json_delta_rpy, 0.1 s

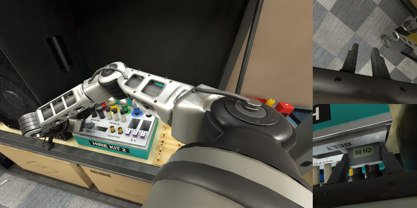R 579 -238 930, 23 -67 -70, 94 33 0, 58. L 262 421 1051, 19 -18 -97, -69 -73 0, 26. Base. Head -58 37. Camera 86 -74 1342, 42 -68 -60, -85 -53 0

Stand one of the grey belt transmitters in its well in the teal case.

{"right": {"position": {"x": 0.1, "y": 0.1, "z": -0.5}, "grip": 0.62}}
